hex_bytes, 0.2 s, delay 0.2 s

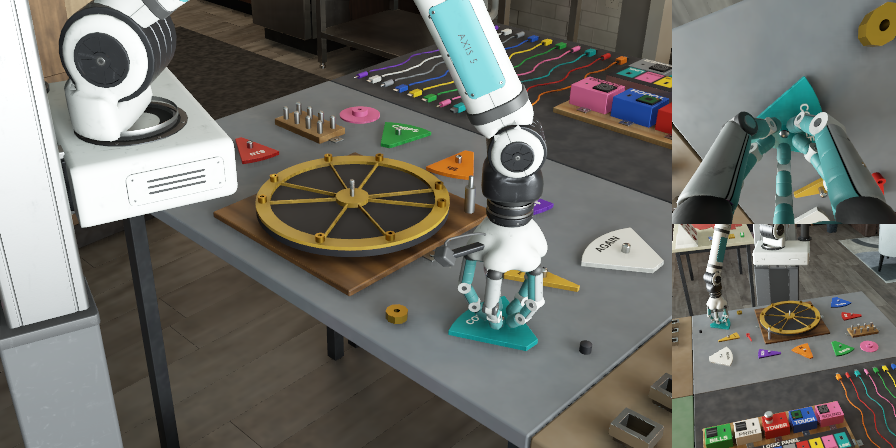R 211 694 962, 0 100 0, 46 0 89, 22, tips 0 -19 147, 19 -6 146, 11 15 147, -11 15 147, -19 -6 146. Base. Camera 725, -1 50 87, 100 2 0

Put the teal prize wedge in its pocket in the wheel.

7FD80080F800800800FFF8008398027E38148037E97E28038177E280481D814803800800800
